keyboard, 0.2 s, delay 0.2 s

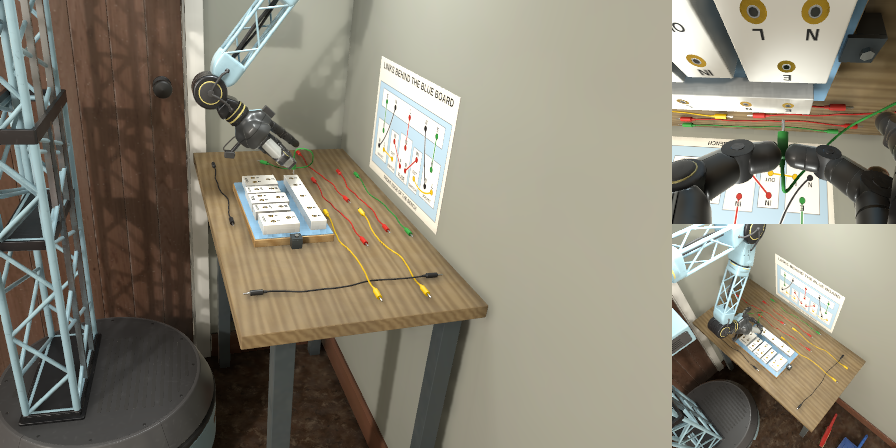R -74 523 1403, 74 66 16, -23 2 97, 3, tips 0 -15 159, 30 94 176, 0 11 161, -30 99 175. Camera 616, 4 44 90, 100 -8 0

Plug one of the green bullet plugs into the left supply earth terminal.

> a1 f1 x3
